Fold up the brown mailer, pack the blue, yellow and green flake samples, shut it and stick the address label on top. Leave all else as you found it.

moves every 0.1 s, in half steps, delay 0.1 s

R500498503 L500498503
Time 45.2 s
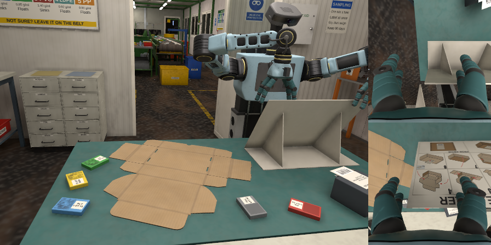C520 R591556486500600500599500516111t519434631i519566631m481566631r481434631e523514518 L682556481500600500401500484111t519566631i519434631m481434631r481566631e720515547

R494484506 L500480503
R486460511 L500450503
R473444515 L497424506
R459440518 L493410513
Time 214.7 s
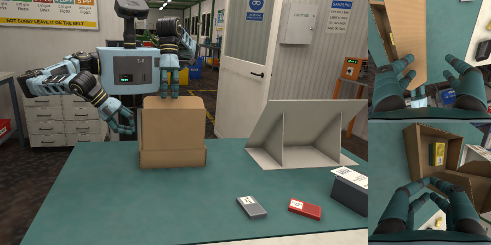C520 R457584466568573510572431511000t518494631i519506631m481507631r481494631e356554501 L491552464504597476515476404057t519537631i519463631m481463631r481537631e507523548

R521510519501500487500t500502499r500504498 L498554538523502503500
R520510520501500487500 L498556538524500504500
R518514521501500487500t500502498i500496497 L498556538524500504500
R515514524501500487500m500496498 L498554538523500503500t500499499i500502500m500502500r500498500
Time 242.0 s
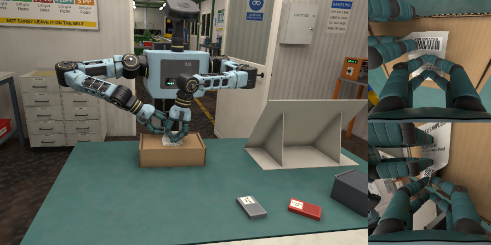C520 R486595498578562509439579493000t519496631i519511632m481507630r481493630e377548530 L496599482481598496597520511000t519504629i519493630m481493631r481504629e570543527

Rt500489500i500506498m500507500r500493500 Lt500488494
Rt500492500
Ri500505499m500505501 Lt500487494m500525487r500479489
hold
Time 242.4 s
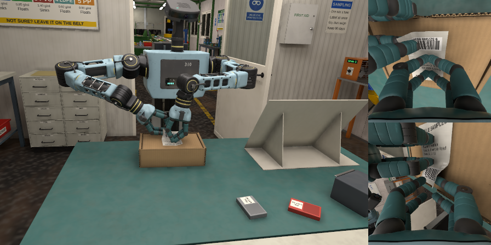C520 R486595498578561509439579493015t519485631i519517631m481513630r481486630e377548530 L496599482480598496597520511000t519503629i519493630m481493631r481503629e570544527

R493498496499500507500r500499501
R484498496497500514500
R477496494498500521500
R469496494498500524500i500499500r500499500
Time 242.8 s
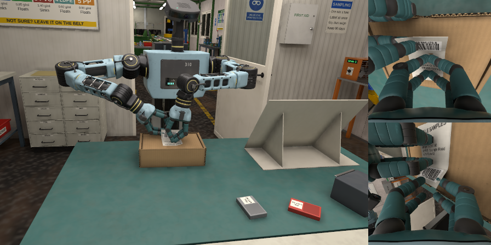C520 R485595498576564509436577492018t519485631i519519631m481515631r481485631e377548530 L496599482480598496597520511000t519503629i519493630m481493631r481503629e570544527

R463494494497500525500 Lt500488494
R462494496497500525500
R470494496497502523500i500499499
Re496484501
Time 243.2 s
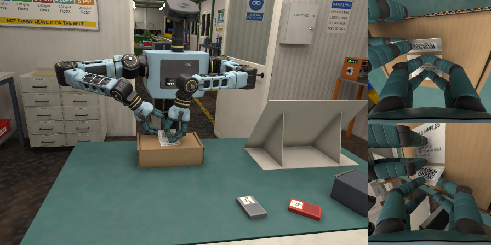C520 R482595497569572509428569491017t519485631i519518632m481515631r481484631e377548529 L495599482479598496597521511000t519502629i519492631m481491631r481501629e570544527

Ri500498499
Ri500498500
hold
R501500499
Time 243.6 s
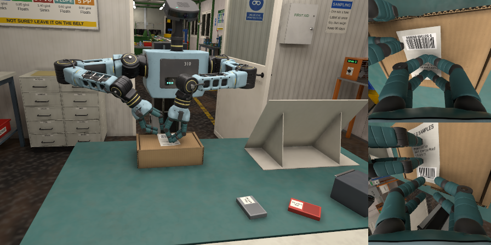C520 R479594497564576507424564491015t519485631i519516631m481515631r481484631e377546529 L495599482479598496597521511000t519502629i519492631m481491631r481501629e570543527

Rt500499500i500501500m500501500r500499500 L506526500
R482486496500498497500i500501500 L501522490507496490500
R456472493501496496500 L494520477507490484500
R434458490501494493500m500501500 L489518477507488479500
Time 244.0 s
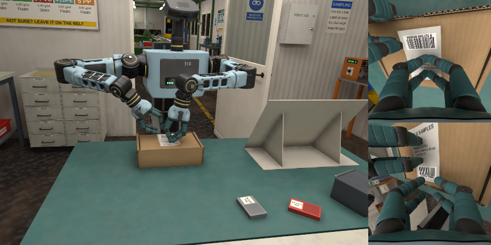C520 R477593497564576508424565491016t519484631i519517631m481516631r481483631e377545530 L495599482481598496597520512000t519503629i519492631m481491631r481501629e569543527

R422454487501492493500 L486516486506488480500
R417452484501492493500 L486518506506492483500
R417450484503492492500t500496500i500503500m500504500r500496500 L487518524
R414442484503494492500t500491500i500509500m500509500r500491500 L488518540506498492500
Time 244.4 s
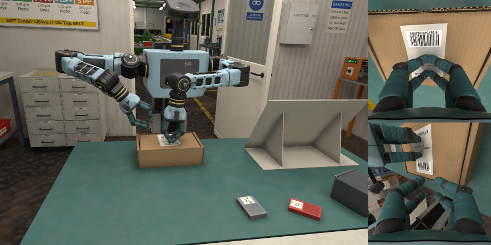C520 R466586496566574510427567488017t519484631i519517631m481517631r481483631e373537539 L493599481490599496598510518000t519503630i519493631m481494631r481503630e562541525

R411432487501494493500 L487518552506500492500
R408420487500496494500i500506500 L487518561506500492500
R410414488 L485518562507502493500
R431430490501498496500 L478518547507502493500
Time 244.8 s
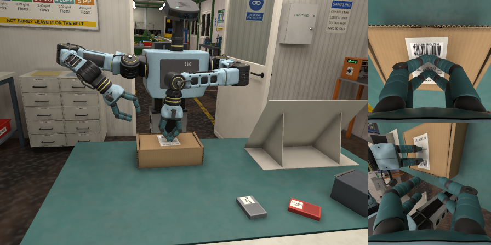C520 R452576493569572512430570487034t519475631i519525631m481525631r481475631e372530549 L491599487494600496598506519000t519503630i519493631m481494631r481504630e561540525

R458456494 L470516530507502493500t500493497i500515493m500517492r500485493
L457516514507500493500t500499500i500505498m500507498r500495498
L450516504507500493500t500501500i500503499m500505499r500497499
L453516493i500503498m500504498
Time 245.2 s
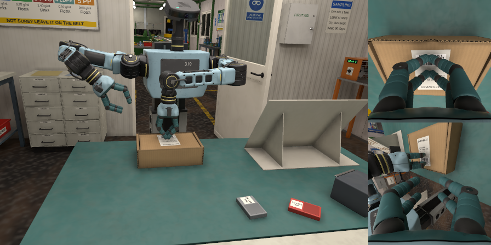C520 R445569492570570513431571487034t519475631i519525631m481526631r481474631e372528553 L487599491498600497598502519000t519504630i519492631m481495631r481506630e558540525

L463516480t500495497i500509495m500510495r500489495
L480516466t500489494i500517490m500517490r500479490
L495516455t500486493i500521489m500521488r500476488
L506516449
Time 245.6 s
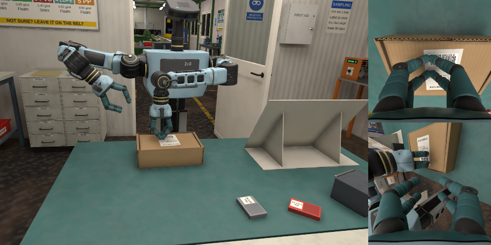C520 R445569492570570513431571487034t519475631i519525631m481526631r481474631e372528553 L482599488501600499598500519000t519504630i519494630m481496630r481507630e549541525

L510516445
L515516444r500477488e470504501
L516516442t500489495i500518490m500518490r500479490
L513516453t500496498i500509496m500509496r500489496
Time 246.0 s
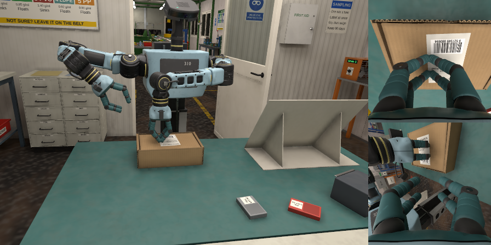C520 R445569493570570513431571487034t519475631i519525631m481526631r481474631e372528553 L482599481500600499598500519000t519504630i519494630m481496630r481506630e545541525

L512518469t500501500i500502499m500503499r500496499
Lm500502499r500497499
Lt500495498i500508496m500509496r500490496
Lt500489495i500517491m500518491r500482491
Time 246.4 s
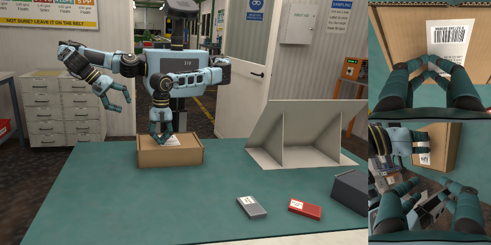C520 R445569492570570513431571487034t519475631i519525631m481526631r481474631e372527553 L483599477500600499598500519000t519506630i519493630m481494630r481506629e542541525

Lt500486493i500521488m500522488r500478488
Lr500478489
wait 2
R504504493 Lr500478489
R506504489 Lm500523488
R506504489 Lt500487494i500521489
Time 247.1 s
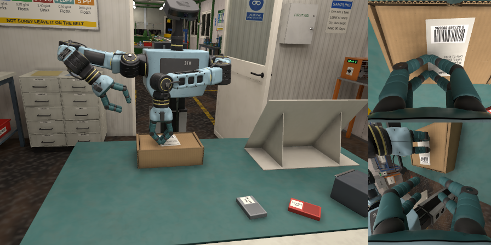C520 R445569492570570513431571487034t519475631i519525631m481526631r481474631e372527553 L483599477500600498598500519000t519504630i519494630m481495630r481505629e543541525

Lr500478489
hold
L506518494
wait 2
L506500494t500488494i500520489m500521489r500480489
L511480497t500496497i500511494m500511494r500490495
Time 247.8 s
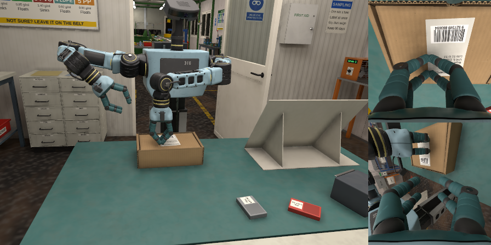C520 R445569492570570513431571487034t519475631i519525631m481526631r481474631e372528551 L483599477500600498598500519000t519504630i519493630m481495630r481505630e543541525

L534456512t500515501i500489500m500489500r500512501
L562432534501500504500t500521501i500481501m500480501r500520501
L587418557500502506500r500519501e626458502
R504496510499500501500 L604414569500502506500
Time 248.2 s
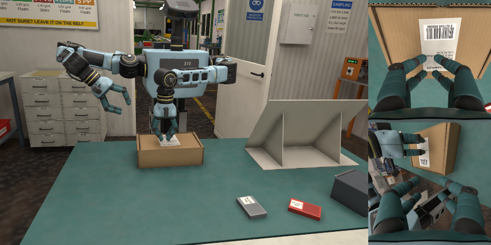C520 R445570490570570513431571487034t519475631i519525631m481526631r481474631e372528551 L488593478499600499598501519020t519519631i519483631m481483631r481517631e548538525

R504498504 L611414570500500506500i500495500m500495500
R501500501 L613416569501500507500
L613416569
L614414570503500506500
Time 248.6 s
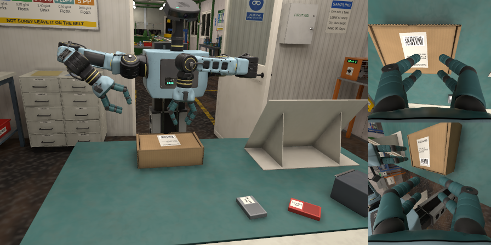C520 R445569491570571513431571487034t519475631i519525631m481526631r481474631e372528552 L504580488495600498598505518034t519525631i519475631m481475631r481525631e570533527

L616414571501500504500e614474562
L610418569501500504500e604476566
L582440551e572482550
L548466531e537488529
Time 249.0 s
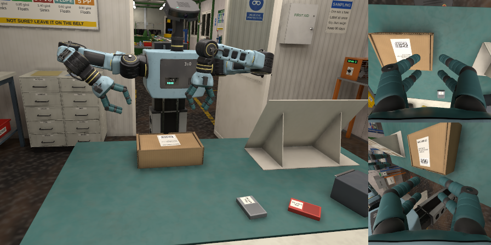C520 R445569491570571513431571487034t519475631i519525631m481526631r481474631e372528552 L521567498492600497598509519034t519525631i519475631m481475631r481525631e588529536

L521484516503502500500
hold
hold
hold
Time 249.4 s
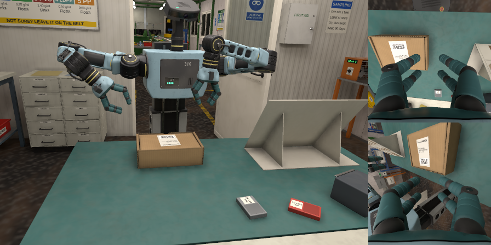C520 R445570491570571513431571487034t519475631i519525631m481526631r481474631e372528552 L525564500491600498598509518034t519525631i519475631m481475631r481525631e593527540

L503500503
hold
hold
hold
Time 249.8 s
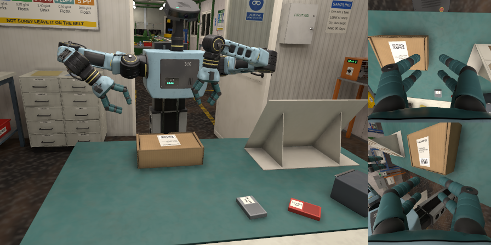C520 R445569491570571513431571487034t519475631i519525631m481526631r481474631e372528552 L525564500491600499598509518034t519525631i519475631m481475631r481525631e593527540

hold
hold
hold
hold
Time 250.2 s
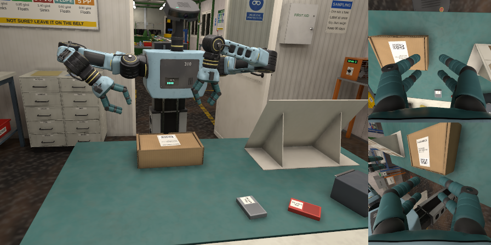C520 R445569491570571513431571487034t519475631i519525631m481526631r481474631e372528552 L525564500492600499598509518034t519525631i519475631m481475631r481525631e593527540

hold
hold
hold
hold
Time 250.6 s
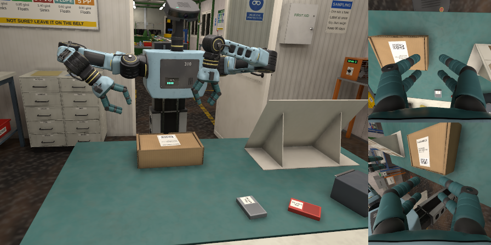C520 R445569491570571513431571487034t519475631i519525631m481526631r481474631e372528552 L525564500492600499598509518034t519525631i519475631m481475631r481525631e593527540

done
